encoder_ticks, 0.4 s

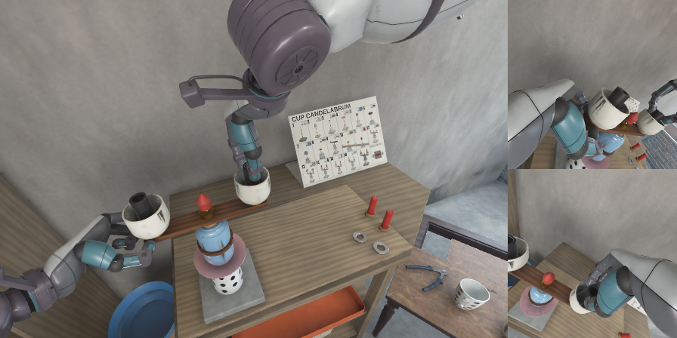R joints 140 28 -122 110 79 -70 98, 690 -40 393, -4 0 -100, 96 -28 -4, 22, tips 21 37 153, 33 79 154, 9 78 154. L joints 46 29 -9 88 93 -72 22, 748 166 291, -25 -89 -37, -96 27 -1, 19, tips 24 -30 134, 25 -84 136, 9 -55 78. Torso joints 534. Camera 374 142 652, 69 -41 -59, -57 -81 -10
3638,2363,665,3300,2950,1249,3163,22,21,37,153,33,79,154,9,78,154,2577,2377,1945,3050,3101,1234,2296,19,24,-30,134,25,-84,136,9,-55,78,534

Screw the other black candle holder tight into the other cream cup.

3639,2346,664,3292,2956,1220,3200,7,22,44,151,33,75,153,9,75,153,2578,2377,1945,3049,3102,1233,2295,5,25,-39,130,28,-73,131,9,-55,78,534
